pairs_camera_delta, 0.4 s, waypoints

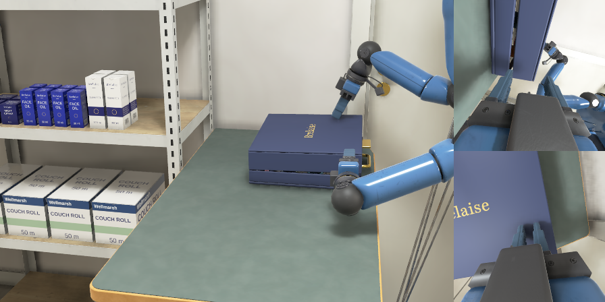R 366 -125 1920, -38 83 41, 26 -33 91, 20. L 331 40 1563, 22 -33 92, -6 -94 -32, 67. Base. Camera 661, -2 -94 -33

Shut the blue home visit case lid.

R: position x=+0 y=+10 z=+4 rotation rx=-0.6 ry=+0.1 rz=-0.4 | L: position x=-1 y=+0 z=+1 rotation rx=-0.1 ry=+0.0 rz=-0.1 | base forward=+0 left=+0 turn_left=+0.0
